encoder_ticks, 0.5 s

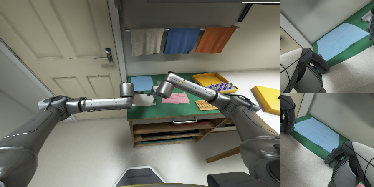R joints 48 48 -48 111 -147 79 -114, 616 -139 19, 7 6 -100, 100 -4 7, 62, tips 12 13 134, 25 92 136, 6 91 135, -12 92 131. L joints 58 34 -75 111 22 -85 92, 634 23 18, 7 -3 -100, -100 -3 -7, 68, tips 12 -8 133, 25 -94 135, 7 -91 135, -12 -91 131. Torso joints 662. Base. Head -4 45. Camera 137 -6 563, 70 -4 -72, -6 -100 0
2595,2594,1498,3306,374,2948,750,62,12,13,134,25,92,136,6,91,135,-12,92,131,2709,2434,1196,3312,2302,1076,3094,68,12,-8,133,25,-94,135,7,-91,135,-12,-91,131,662,0,0,2048,2006,2564

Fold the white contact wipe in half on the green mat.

2588,2596,1495,3328,358,2955,766,76,11,2,134,25,94,136,6,95,135,-12,96,131,2701,2438,1192,3329,2285,1067,3102,79,10,0,133,25,-95,135,7,-96,135,-12,-97,131,662,0,0,2048,2006,2564
